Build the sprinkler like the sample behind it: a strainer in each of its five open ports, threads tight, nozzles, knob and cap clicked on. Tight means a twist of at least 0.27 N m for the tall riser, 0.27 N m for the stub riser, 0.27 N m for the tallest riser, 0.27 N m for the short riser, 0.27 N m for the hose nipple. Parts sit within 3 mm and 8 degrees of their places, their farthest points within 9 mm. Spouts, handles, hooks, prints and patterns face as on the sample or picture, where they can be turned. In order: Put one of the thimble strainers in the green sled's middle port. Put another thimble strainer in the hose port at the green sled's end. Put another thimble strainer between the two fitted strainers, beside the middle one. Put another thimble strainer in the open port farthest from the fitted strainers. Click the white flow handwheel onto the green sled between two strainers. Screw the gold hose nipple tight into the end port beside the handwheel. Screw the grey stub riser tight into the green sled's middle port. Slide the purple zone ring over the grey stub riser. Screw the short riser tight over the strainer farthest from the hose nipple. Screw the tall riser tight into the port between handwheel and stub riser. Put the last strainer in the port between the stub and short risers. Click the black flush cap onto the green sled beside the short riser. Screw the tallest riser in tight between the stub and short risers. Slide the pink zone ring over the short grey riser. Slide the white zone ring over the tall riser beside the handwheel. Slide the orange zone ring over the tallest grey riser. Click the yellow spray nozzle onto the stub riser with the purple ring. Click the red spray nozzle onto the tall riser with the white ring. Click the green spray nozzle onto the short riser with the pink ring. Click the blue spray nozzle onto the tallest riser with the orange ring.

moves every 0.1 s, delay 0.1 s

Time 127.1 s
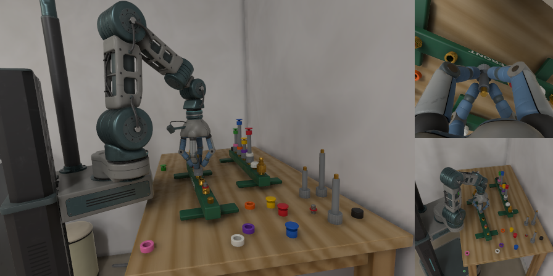C510 R490557455500600500506500600026t500478657i522500657m500523657r478500657e450452410

R500500500500445500500
R500500500500445500500
R500500500500445500500
R500500500500445500500
R500500500500444500500
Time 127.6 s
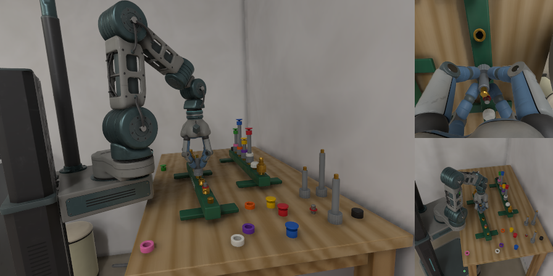C510 R490557455500600500417499555026t500478657i522500657m500523657r478500657e451452410

R500500500500444500500t500504500i496500500m500497500r504500500
R500500500500444499500
R500500500500449499500t500504500m500497500r504500500
R500500500500468500500t500505500i496500500m500497500r505500500
R500500500500492500500i496500500m500497500
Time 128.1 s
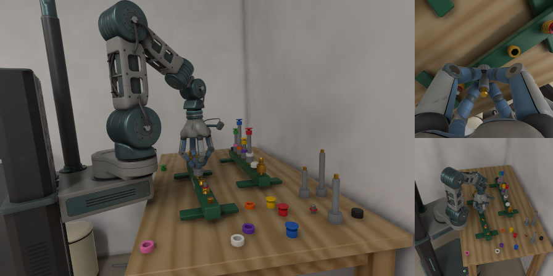C510 R490557455500600500410500457019t500481657i519500657m500520657r481500657e451452410

R500500500500522500500t500505500i496500500m500497500r505500500
R500500500500545500500t500499500i501500500m500496501r499500500
R500500500500554500500t500502499i498500499m500499500r502500499
R499500500500555500500t500513493i481500489m500483490r519500489
R500500500500556500500t500524485i465500476m500468477r535500476e497501502
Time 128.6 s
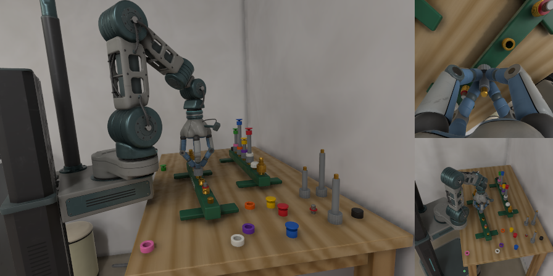C510 R490557455500600500400500501015t500483658i517500658m500517658r483500658e451452410

R500500500500556500500t500531478i457500464m500459466r543500464
R499499500500556500500t500529479r542500465
R500499500500555501500i458500465
R500499500500555500500
R499499500500555500500
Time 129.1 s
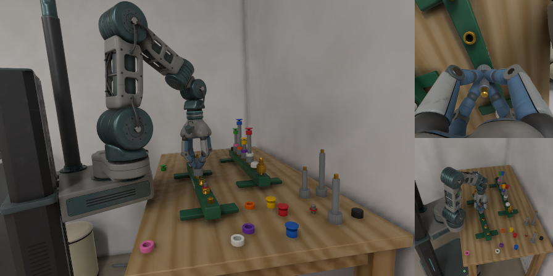C510 R490558455500600500450500587010t500486656i515500656m500515656r486500657e450452411

R500499501500556500500
R500499501500556500500
R500499501500555500500e496502501
R500499501500555500500
R500499501501556499500
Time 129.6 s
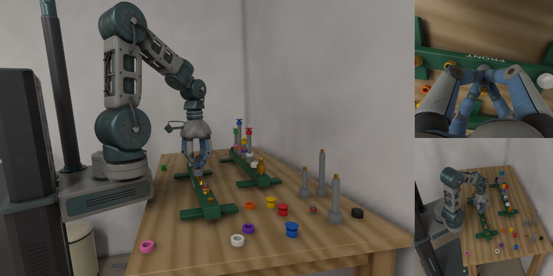C510 R490558455500600499550501587010t500486656i515500656m500515656r486500657e450452411

R500499501500556500500
R500498501500555500500
R501499500500555500500
R501499500501556499500
R501498500501556499500e495502500
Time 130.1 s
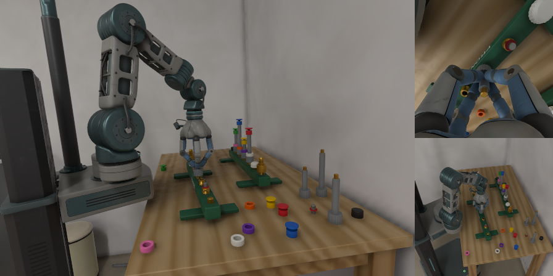C510 R490558455500600500599500490010t500486656i515500656m500515656r486500657e449453411

R501498500500556500500
R501499500500556500500
R501499500500556500500
R501498500500556499500
R501498500500556499500e494503501
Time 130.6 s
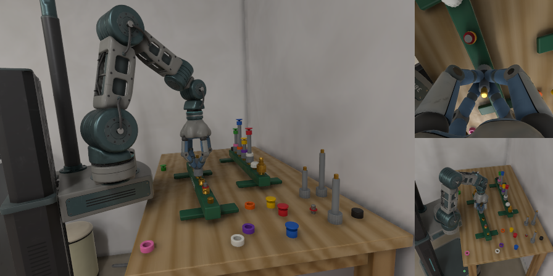C510 R490558455499600500550500414010t500486656i515500656m500515656r486500657e448453412

R501499500500557500500
R500499499500557500500t500527481i459499466m500459465
R500499498500554500500
R499499498500535499500t500525483r543500464
R497499497500514500500
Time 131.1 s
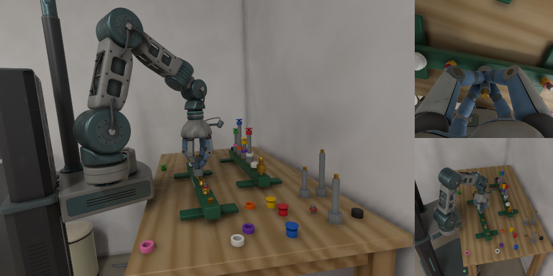C510 R491558456500600500454500411010t500490654i513500656m500518657r485500657e447455413

Rt500523484i462500468r543500464
hold
Rt500518489i470500478m500465475r535500475
Rt500506497i489500494m500487494r513500494
Rt500499500i501500500m500501500r499500500
Rt500497500i503500500m500503500r497500500
Rt500496499i504500499m500505499r495500499
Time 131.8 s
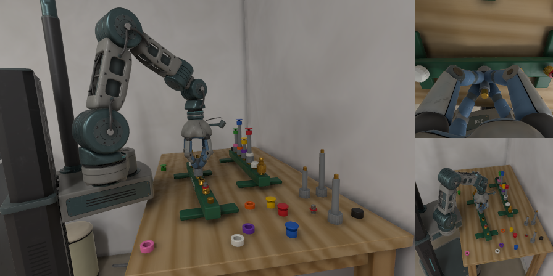C510 R491557456500600500444500417014t500487656i515500657m500520658r483500658e446454413

hold
Rm500501500
Ri501500500m500499500r499500500
hold
hold
R500488500t500488501i510500501m500508500r491500500
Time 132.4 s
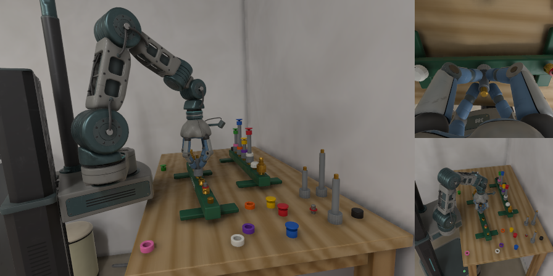C510 R490558455500600500443500418020t500483655i518500656m500522657r479500657e446454412

R501475499t500484502i511500501m500508501
R503467493500497500500t500487502i510500501m500507501
R508467486500494500500t500496501
R515476473500490500500m500502500
R522488462499486500500
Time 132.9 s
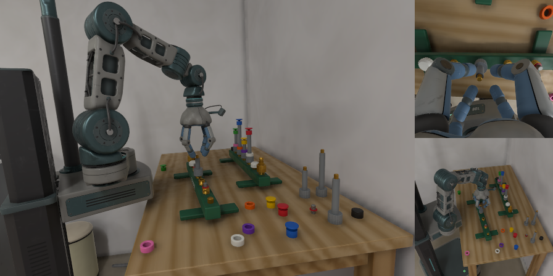C510 R492545452500600500447500415042t500468657i529500657m500529657r470500657e442453407

R525500456499483500500i501500500
R525507455500483500500
R524512456500483500500
R524515456499483500500
R524518457499483500500
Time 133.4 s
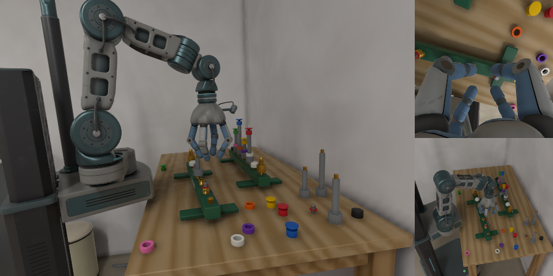C510 R503545429500600501474501403042t500469657i530500657m500531657r470500657e442453403

R524519458500483499500
R523521458500484499500e519510493
R523522459499484499500e522512493
R522524460499484499500e523514491
R522526462500485499500e525514489
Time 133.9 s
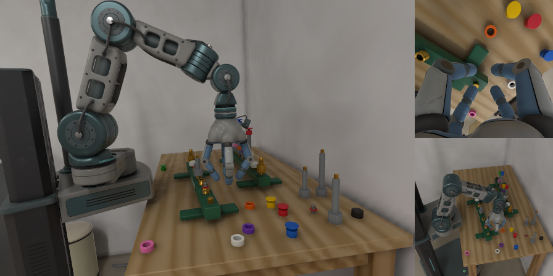C510 R515556405499600500505501400042t500469657i530500657m500531657r470500657e452457400

R520528464500486499500
R518528470499488499500
R511526482499492499500
R505522493
R501512499
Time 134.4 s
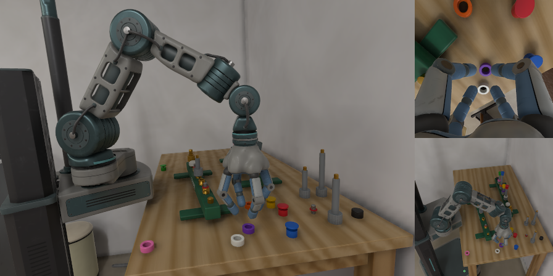C510 R524572387500600500528500404042t500469657i530500657m500531657r470500657e466465393

R500504500
R500500500500500500500
hold
hold
R500508501
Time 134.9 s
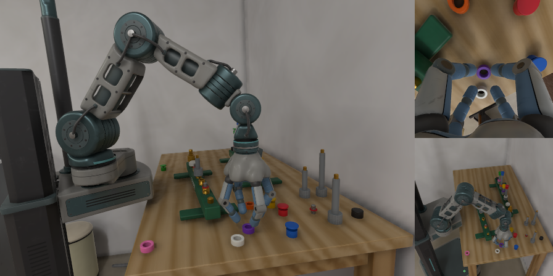C510 R524574387500600500528500404042t500469657i530500657m500531657r470500657e467466393

R499516501
R500519500
R500517500
R500510500
hold
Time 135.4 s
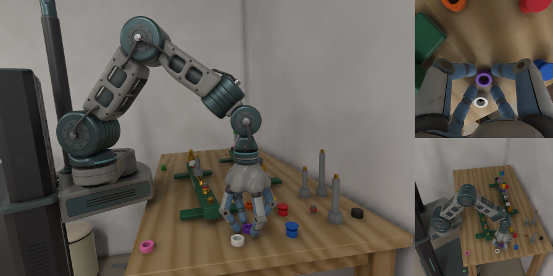C510 R524581387500600500528500404042t500469657i530500657m500531657r470500657e470468393

Rt500500501
Rt500503501i496500501m500496501r504500501
Rt500504500
Rt500505500i496500500m500495500r505500500
Rt500505500i494500500m500494500r506500500
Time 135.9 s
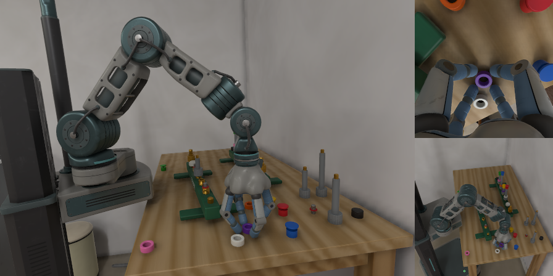C510 R524581387500600500528500404037t500472657i527500658m500528658r473500658e470468393

Rt500505500m500494500r506500500
Rt500505500i495500500m500494500r505500500
Rt500505500i499500500m500494500r501500500
Rt500502499i496500498m500496498r504500498
Rt500504497i491500496m500491496r509500496
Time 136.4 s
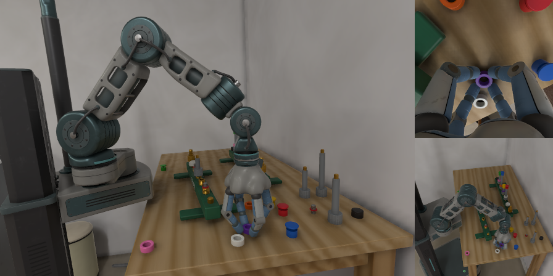C510 R524581386500600500528500404027t500477658i524500658m500524659r476500658e470468393

Rt500507496i487500494m500487494r514500494
Rt500508496m500487494
Rt500507497
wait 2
R497492506500498500500
R493481512500495500500
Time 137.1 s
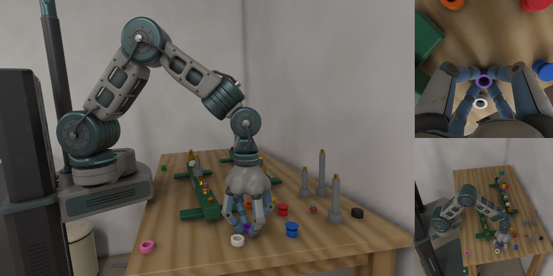C510 R524581386500600500528500404025t500478657i522500657m500522657r478500657e470468393

R489472521500491500500
R484468529500487500500
R482468534500485500500e469486511
R480469536500484501500e470488510
R479469536501483501500
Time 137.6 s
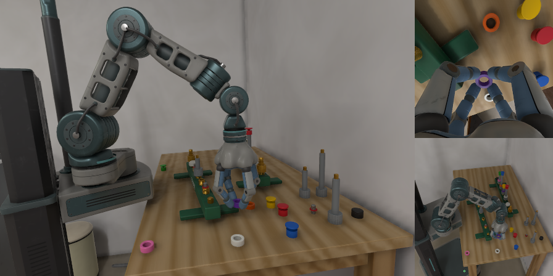C510 R518567399501600499546499411025t500478657i522500657m500522657r478500657e458461399

R481471537501483501500
R480472538500483501500
R479472538500483501500
R479473539500483501500
R479473539500483501500
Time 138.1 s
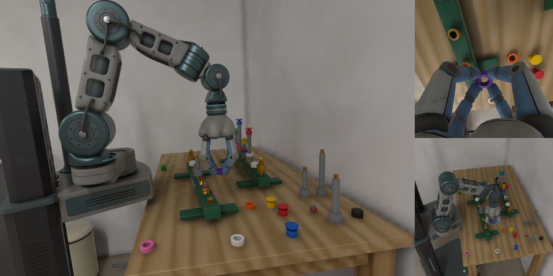C510 R507549422500600500574499432025t500478657i522500657m500522657r478500657e443453403

R479474539501483501500
R479475539501483501500
R479477539500482500500
R479479539500482500500
R480484536500484501500
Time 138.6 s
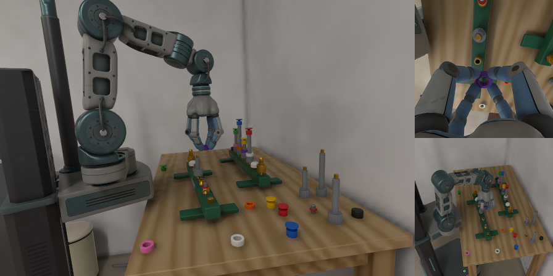C510 R496536444501600500592499460025t500478657i522500657m500522657r478500657e439452403

R483490531500487501500
R490502520500491501500
R496512509
R499510502
R499504500501500500500
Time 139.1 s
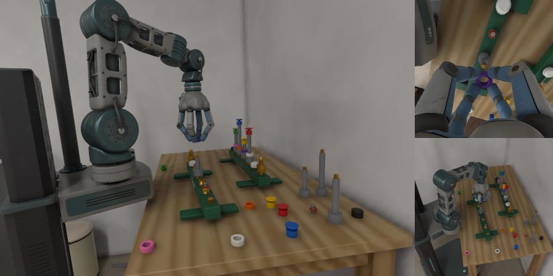C510 R490535455500600499597500476025t500478657i522500657m500522657r478500657e442452405

Re496501501
hold
hold
R501513500
R501526500
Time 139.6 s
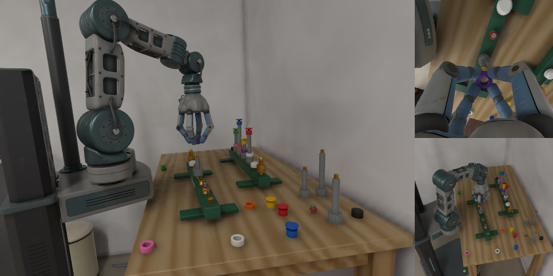C510 R490536455500600500597500476025t500478657i522500657m500522657r478500657e441452406

R500528500
R500524499
R500521499
R500521500
R500524500
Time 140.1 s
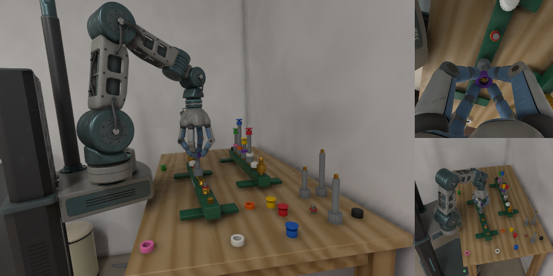C510 R490549455500600500597500476025t500478657i522500657m500522657r478500657e444453409

R500526500
R500517500
hold
hold
Rt500505498i491500496m500491496r509500496
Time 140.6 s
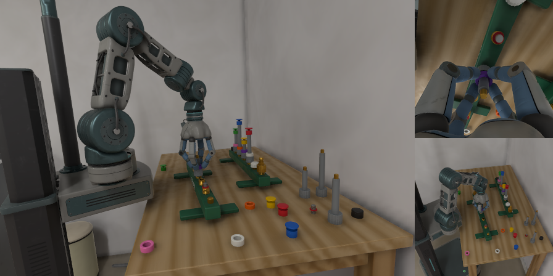C510 R490559455500600500597500476025t500478657i522500657m500522657r478500657e448454412

Rt500502500i497500499m500497499r503500499
Rt500499500i501500500m500501500r499500500
Rt500497500i503500500m500503500r497500500
Rt500495500i505500500m500505500r495500500
Rt500493500i507500500m500507500r492500500
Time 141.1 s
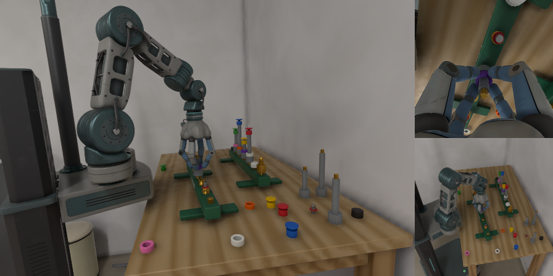C510 R490559455500600500597500476029t500476657i524500657m500524658r476500658e448454412

Rt500495500m500505500r494500500
Ri503500500r497500500
hold
hold
R500487500
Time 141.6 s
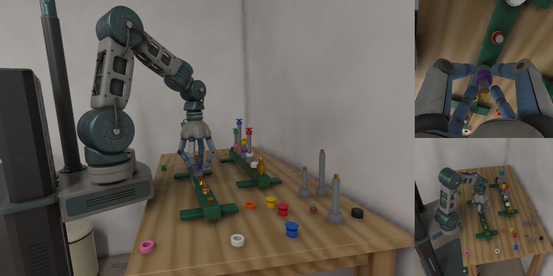C510 R490559455500600500597500476042t500470657i530500658m500530658r469500658e448454412

R501474500500499500500
R505466499500498500500
R511465498500495500500
R525472495500490500500
R537482493499484500500
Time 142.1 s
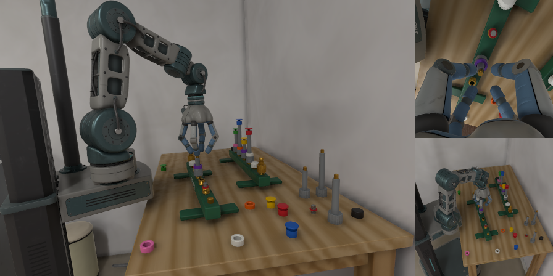C510 R494543454500600501598500482042t500470657i530500657m500530658r469500658e444452408

R544490492499482501500
R545494491500481500500
R545496491500481499500
R544498491499481499500
R545500492499482500500e530511510
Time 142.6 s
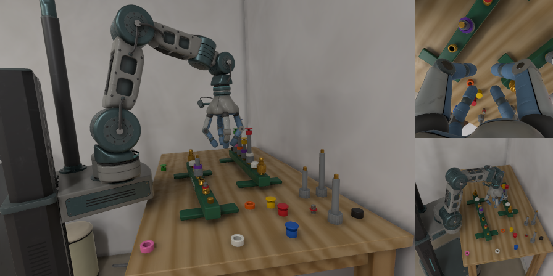C510 R519539448500600500598500520042t500470657i530500658m500530658r469500658e459455413

R544501491500482500500e531513509
R544501490500481499500e529513507
R545502492500481499500
R544503492500481499500
R544504492500481499500
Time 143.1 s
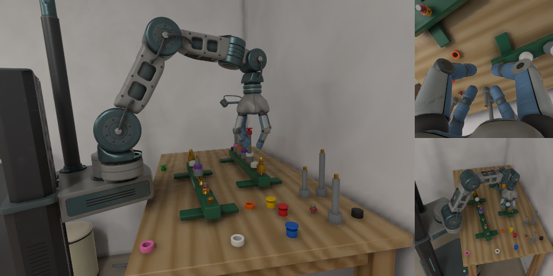C510 R541539443499600500587501550042t500470657i530500657m500530658r469500658e474461416

R544505491500482499500
R545507492500482499500
R545508492500481499500
R544509492500481499500
R541511493500483499500
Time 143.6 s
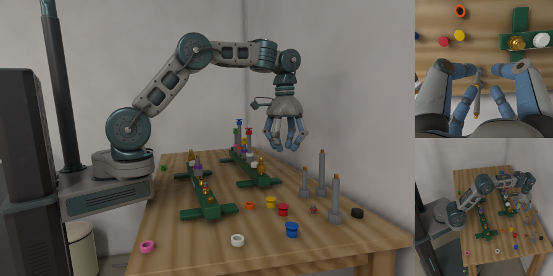C510 R565542436499600500564500577042t500470657i530500657m500530658r469500658e494470419

R536514494500485499500
R523518496500490499500
R511519499
R503511500499499498500
hold
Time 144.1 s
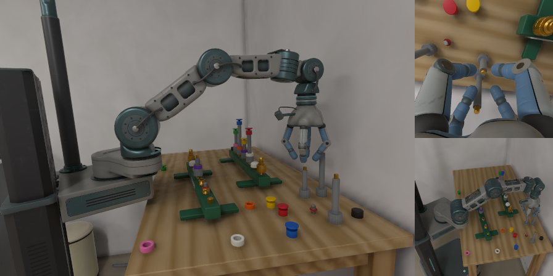C510 R578551433499600500548500588042t500470657i530500657m500530658r469500658e508481421

R500500501
hold
R500502500
R499508500
R499516499
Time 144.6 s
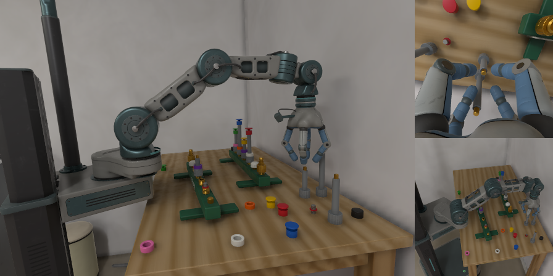C510 R578552433500600500548500588042t500470657i530500657m500530658r469500658e507481422

R500524499e501511497
R500528500e503513498
R500527500
R500522500
R500512500
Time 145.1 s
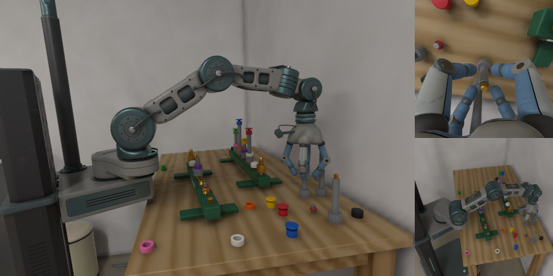C510 R578565433500600499548500588042t500470657i530500657m500530658r469500658e508485421

hold
hold
Rt500504500i495500500m500495500r505500500
hold
Rt500504500i495500500m500495500r505500500
Rt500504500i495500500m500495500r506500500
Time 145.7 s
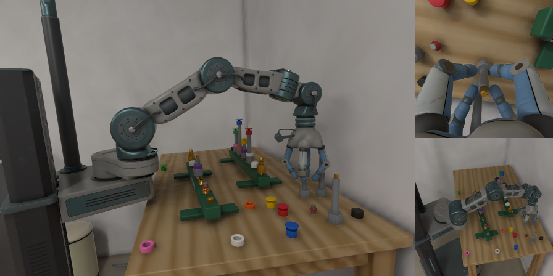C510 R578567433500600500548500588036t500473657i527500658m500527658r472500658e509486421

Rt500504500i495500500m500495500r505500500
Rt500504500i495500500m500495500r506500500
Rt500504500i495500500m500495500r506500500
Rt500504500i495500500m500495500r506500500
Rt500504500i495500500m500495500r506500500
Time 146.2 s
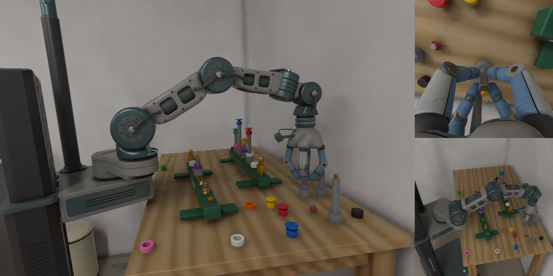C510 R578567433500600500548500588023t500478657i520500658m500520658r480500658e509486421

Rt500504500i495500500m500495500r506500500
Rt500505501i499500500m500494500r501500500
Rt500505500m500500499r500500499
Rt500501499i495500498m500496498r506500498
Rt500504496i488500494m500489494r513500494
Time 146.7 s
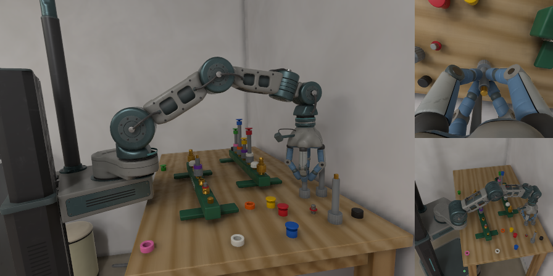C510 R578567433500600500548500588014t500484658i518500658m500517658r484500658e509486421

Rt500507495i483500492m500483492r518500492
Rt500509495i482500491m500482491r518500491
Ri483500491m500483491
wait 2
R493490499500496500500t500515491i472500483m500473483r528500482
R484480497500490500500t500525484i460500469m500460469r541500468
